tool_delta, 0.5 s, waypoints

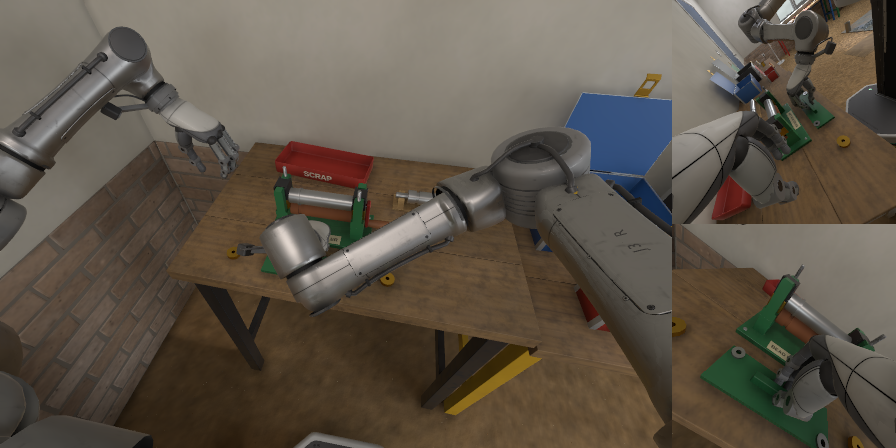R -59 544 384, 0 100 2, 20 -2 98, 5, tips 17 38 134, 26 60 136, 7 60 135, -11 47 60. L -277 412 542, 0 100 0, -98 0 19, 41, tips 14 -22 134, 24 -80 135, 7 -80 135, -11 -80 132. Base. Head 9 47. Camera 573, 0 74 67, 100 0 0

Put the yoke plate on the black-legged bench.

R500500503500501501495t506543476i494475487m498480488r500500500 L500499499500500500501t500500500 B500500500
